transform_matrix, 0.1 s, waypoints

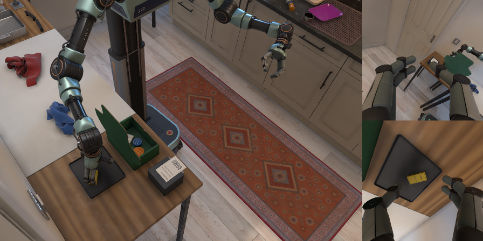R 416 -610 120, -5 -7 -100, 56 -83 3, 80, tips 0 -49 146, 12 48 147, -12 48 147. L 675 188 344, 33 -92 -22, -82 -39 42, 28, tips 0 23 145, 12 -22 147, -12 -22 147. Base. Camera 1044 -842 1281, -39 47 -80, 72 69 5
right matrix: 0.828 0.559 -0.053 0.416 0.555 -0.829 -0.073 -0.610 -0.085 0.031 -0.996 0.120; gripper: 0.080; thumb: 0.000 -0.049 0.146; index: 0.012 0.048 0.147; middle: -0.012 0.048 0.147
left matrix: 0.474 -0.817 0.328 0.675 -0.044 -0.394 -0.918 0.188 0.880 0.420 -0.223 0.344; gripper: 0.028; thumb: 0.000 0.023 0.145; index: 0.012 -0.022 0.147; middle: -0.012 -0.022 0.147
base: 0.000 0.000 0.000

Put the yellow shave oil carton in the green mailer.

right matrix: 0.691 0.720 -0.064 0.382 0.716 -0.694 -0.077 -0.614 -0.100 0.007 -0.995 0.068; gripper: 0.079
left matrix: 0.473 -0.819 0.324 0.675 -0.045 -0.390 -0.920 0.188 0.880 0.421 -0.221 0.344; gripper: 0.027; thumb: 0.000 0.023 0.146
